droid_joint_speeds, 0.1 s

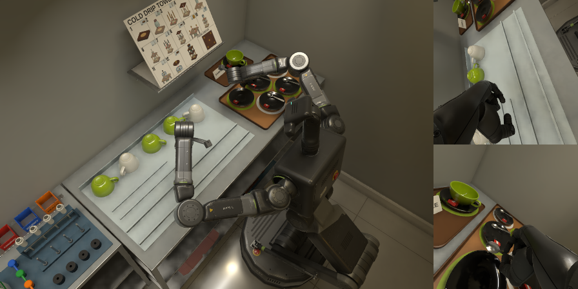R joints 127 28 -123 81 -100 110 -48, 587 -321 93, -1 -22 -98, -2 -98 22, 0, tips 17 37 106, 19 52 107, 7 44 68, -10 41 61, -21 40 55. L joints 118 56 -81 102 97 -96 -23, 494 287 156, 1 49 -87, -39 80 44, 13, tips 17 -27 107, 17 -67 108, 6 -43 74, -10 -40 66, -21 -39 60. Torso joints 149. Base. Camera -79 754 1284, 37 -45 -81, -77 -64 0

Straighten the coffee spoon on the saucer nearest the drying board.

[-0.26, 0.01, -0.05, 0.01, -0.10, -0.18, 0.17, 1.00, 0.000, 0.000, 0.000, 0.000, 0.000, 0.000, 0.000, 0.000, 0.000, 0.000, 0.000, 0.000, 0.000, 0.000, 0.000, 0.00, -0.01, 0.00, -0.01, 0.00, 0.00, 0.00, 0.86, 0.000, 0.000, 0.000, 0.000, 0.000, 0.000, 0.000, 0.000, 0.000, 0.000, 0.000, 0.000, 0.000, 0.000, 0.000, 0.000, 0.000, 0.000, 0.00]
